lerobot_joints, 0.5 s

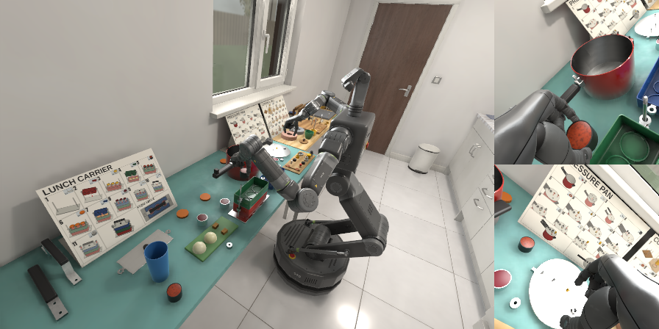R joints 102 44 -91 139 -120 91 -86, 380 -116 193, 1 1 -100, 100 0 1, 32, tips 15 14 125, 15 79 125, 6 44 74, -10 40 66, -21 40 59. L joints 2 58 40 104 89 -99 -17, 349 470 189, -8 -18 -98, -91 42 0, 25, tips 15 -19 124, 15 -73 125, 6 -45 63, -10 -42 56, -22 -42 51. Torso joints 258. Base. Camera -122 1246 764, 44 -74 -51, -83 -55 9
{"right_j1.pos": 102.5, "right_j2.pos": 44.2, "right_j3.pos": -91.1, "right_j4.pos": 138.6, "right_j5.pos": -119.8, "right_j6.pos": 91.0, "right_j7.pos": -85.7, "right_grip.pos": 33, "right_thumb_x.pos": 14.9, "right_thumb_y.pos": 14.4, "right_thumb_z.pos": 124.6, "right_index_x.pos": 15.1, "right_index_y.pos": 78.6, "right_index_z.pos": 125.5, "right_middle_x.pos": 6.4, "right_middle_y.pos": 43.8, "right_middle_z.pos": 74.0, "right_ring_x.pos": -10.1, "right_ring_y.pos": 40.1, "right_ring_z.pos": 65.9, "right_little_x.pos": -21.2, "right_little_y.pos": 39.6, "right_little_z.pos": 59.1, "left_j1.pos": 1.7, "left_j2.pos": 58.5, "left_j3.pos": 39.9, "left_j4.pos": 104.4, "left_j5.pos": 88.9, "left_j6.pos": -99.5, "left_j7.pos": -17.4, "left_grip.pos": 26, "left_thumb_x.pos": 15.0, "left_thumb_y.pos": -18.8, "left_thumb_z.pos": 124.2, "left_index_x.pos": 15.0, "left_index_y.pos": -73.3, "left_index_z.pos": 125.4, "left_middle_x.pos": 6.1, "left_middle_y.pos": -44.7, "left_middle_z.pos": 62.8, "left_ring_x.pos": -10.0, "left_ring_y.pos": -42.1, "left_ring_z.pos": 56.1, "left_little_x.pos": -21.9, "left_little_y.pos": -42.1, "left_little_z.pos": 51.0, "t1.pos": 258.0, "forward.pos": 0.0, "left.pos": 0.0, "turn_left.pos": 0.0}

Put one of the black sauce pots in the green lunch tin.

{"right_j1.pos": 102.4, "right_j2.pos": 44.1, "right_j3.pos": -91.2, "right_j4.pos": 138.6, "right_j5.pos": -119.9, "right_j6.pos": 91.1, "right_j7.pos": -85.6, "right_grip.pos": 33, "right_thumb_x.pos": 14.8, "right_thumb_y.pos": 14.5, "right_thumb_z.pos": 124.6, "right_index_x.pos": 15.1, "right_index_y.pos": 78.0, "right_index_z.pos": 125.5, "right_middle_x.pos": 6.4, "right_middle_y.pos": 43.3, "right_middle_z.pos": 73.5, "right_ring_x.pos": -10.2, "right_ring_y.pos": 40.3, "right_ring_z.pos": 65.6, "right_little_x.pos": -20.9, "right_little_y.pos": 39.6, "right_little_z.pos": 59.1, "left_j1.pos": -11.5, "left_j2.pos": 54.0, "left_j3.pos": 45.8, "left_j4.pos": 116.4, "left_j5.pos": 95.0, "left_j6.pos": -98.5, "left_j7.pos": -20.7, "left_grip.pos": 10, "left_thumb_x.pos": 15.9, "left_thumb_y.pos": -32.9, "left_thumb_z.pos": 121.1, "left_index_x.pos": 16.4, "left_index_y.pos": -59.3, "left_index_z.pos": 122.4, "left_middle_x.pos": 6.1, "left_middle_y.pos": -44.7, "left_middle_z.pos": 62.7, "left_ring_x.pos": -10.5, "left_ring_y.pos": -41.6, "left_ring_z.pos": 56.7, "left_little_x.pos": -21.3, "left_little_y.pos": -41.3, "left_little_z.pos": 51.6, "t1.pos": 258.4, "forward.pos": 0.0, "left.pos": 0.2, "turn_left.pos": 0.0}
